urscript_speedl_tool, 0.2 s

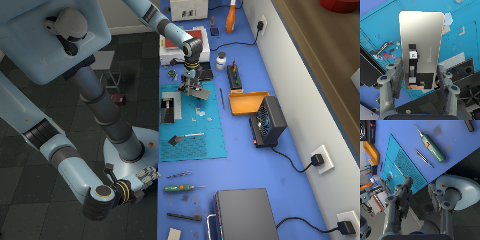R -145 710 208, 42 77 49, -54 64 -54, 34. L 2 780 670, -6 99 -11, -43 -13 -89, 66. Camera 853, -5 85 53, 100 6 0

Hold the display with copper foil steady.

speedl(in_tool([-0.020, -0.120, 0.190, 1.14, -0.05, 0.06]), a=5) # right
rq_move(171) # right
speedl(in_tool([0.087, 0.258, 0.011, -0.17, -0.07, 0.90]), a=5) # left
rq_move(108) # left
